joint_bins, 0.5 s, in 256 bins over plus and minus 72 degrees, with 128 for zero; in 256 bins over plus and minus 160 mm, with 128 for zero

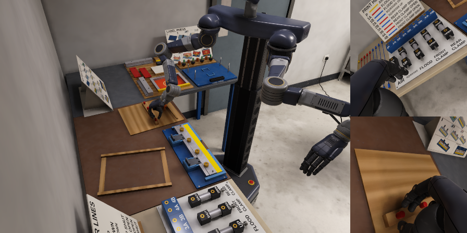R joints 61 64 -122 98 26 -88 129, 412 -327 59, -1 0 -100, 35 -94 0, 22, tips 15 28 124, 23 65 126, 7 65 125, -10 40 66, -21 39 59. L joints 26 87 90 72 -54 -107 -115, 401 559 274, 0 0 -100, -92 38 0, 96, tips 15 12 123, 21 -106 124, 4 -106 125, -13 -107 122, -28 -104 102. Torso joints 733. Base. Camera 1257 632 1014, -58 -55 -60, -68 73 -1

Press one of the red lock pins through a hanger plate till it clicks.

127 125 126 124 126 130 129 60 128 128 128 128 128 128 128 128 128 128 128 128 128 128 128 128 128 128 128 128 128 128 255 128 128 128 128 128 128 128 128 128 128 128 128 128 128 128 128 128 128 128
